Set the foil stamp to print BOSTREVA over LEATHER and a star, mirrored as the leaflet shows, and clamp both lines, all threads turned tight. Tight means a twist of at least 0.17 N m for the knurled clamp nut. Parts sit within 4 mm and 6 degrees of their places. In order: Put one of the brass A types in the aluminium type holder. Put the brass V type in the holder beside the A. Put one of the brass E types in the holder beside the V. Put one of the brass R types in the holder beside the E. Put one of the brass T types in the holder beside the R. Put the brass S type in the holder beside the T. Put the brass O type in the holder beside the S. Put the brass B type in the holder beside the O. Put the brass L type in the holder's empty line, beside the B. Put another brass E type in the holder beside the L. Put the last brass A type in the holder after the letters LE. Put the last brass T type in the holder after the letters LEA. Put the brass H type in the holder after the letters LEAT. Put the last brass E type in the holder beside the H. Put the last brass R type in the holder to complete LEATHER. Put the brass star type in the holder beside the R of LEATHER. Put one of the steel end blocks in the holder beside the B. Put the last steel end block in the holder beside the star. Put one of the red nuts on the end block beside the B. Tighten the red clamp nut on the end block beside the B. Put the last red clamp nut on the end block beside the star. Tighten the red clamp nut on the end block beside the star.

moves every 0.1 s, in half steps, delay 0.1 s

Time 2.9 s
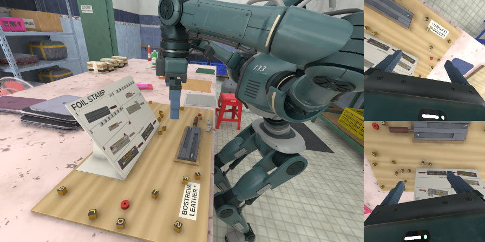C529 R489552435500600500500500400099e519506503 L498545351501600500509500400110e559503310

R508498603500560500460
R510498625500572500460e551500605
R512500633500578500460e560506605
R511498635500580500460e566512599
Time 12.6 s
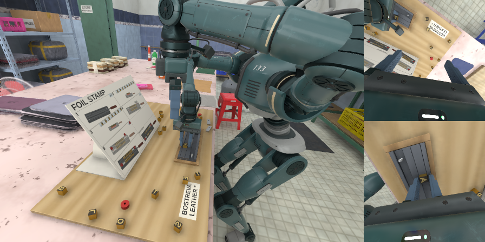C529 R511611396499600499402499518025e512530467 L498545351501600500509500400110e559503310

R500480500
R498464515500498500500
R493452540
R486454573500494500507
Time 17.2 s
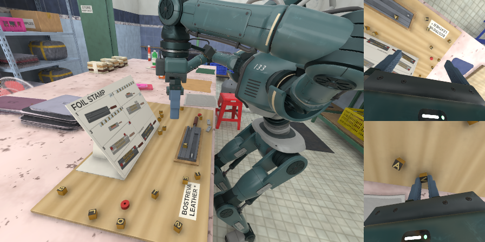C529 R495614511500600500403500477017e552533552 L498545351501600500509500400110e559503310

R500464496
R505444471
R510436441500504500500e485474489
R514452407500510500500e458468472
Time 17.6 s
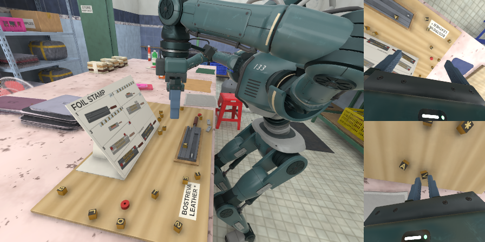C529 R496604505500600500402500479011e552530551 L498545351501600500509500400110e559503310

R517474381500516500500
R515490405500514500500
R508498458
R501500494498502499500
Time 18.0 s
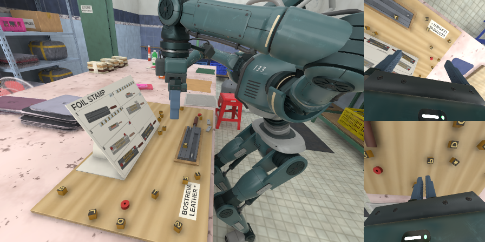C529 R499600486500600501401500487008e542525544 L498545351501600500509500400110e559503310

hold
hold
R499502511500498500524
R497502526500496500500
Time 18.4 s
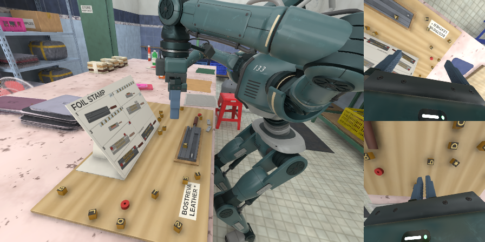C529 R498600488500600500401500487012e543526545 L498545351501600500509500400110e559503310

R492506551500494500500
R488508569500492500500
R486510577500494500500
R487508575500496500500
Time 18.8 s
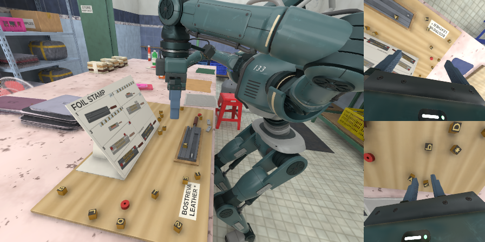C529 R496602503500600500402500482032e550529550 L498545351501600500509500400110e559504310

R491506557
R494504535
R497502517
hold
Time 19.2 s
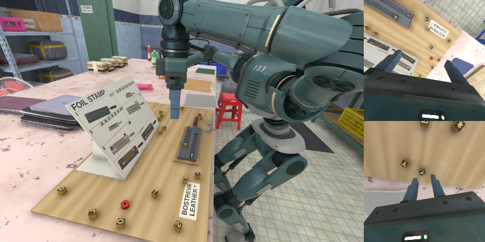C529 R495603510500600500402500482032e554531552 L498545351501600500509500400110e559503310

hold
hold
R503520499
R505542498500498500500
R504550498e488504493
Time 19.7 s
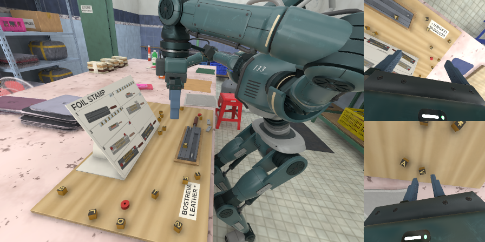C529 R495606510500600500402500481032e554532552 L498545351501600500509500400110e559503310

R503546499502498501500
R500530500
R500516500500500500500
hold
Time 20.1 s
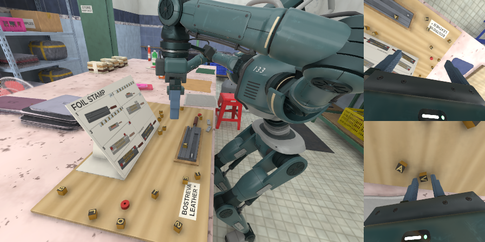C529 R496614509500600500402500480032e552532551 L498545351501600500509500400110e559504310

R500502500
R500500500500500500477
hold
R500500500
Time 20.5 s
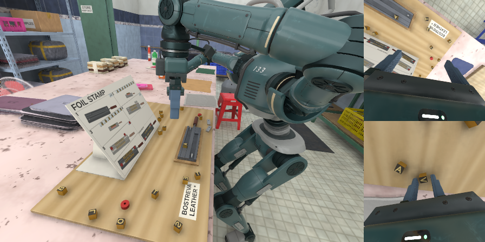C529 R496614509500600500402500480024e552533551 L498545351501600500509500400110e559504310

hold
hold
hold
R500484500
R502466497
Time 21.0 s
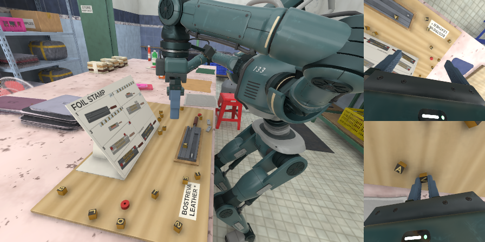C529 R496614509500600501402500480017e552532551 L498545351501600500509500400110e559504310

R504446472500502500500
R508434445500504500500
R513450408500508500500
R517472381500514500500e435466456
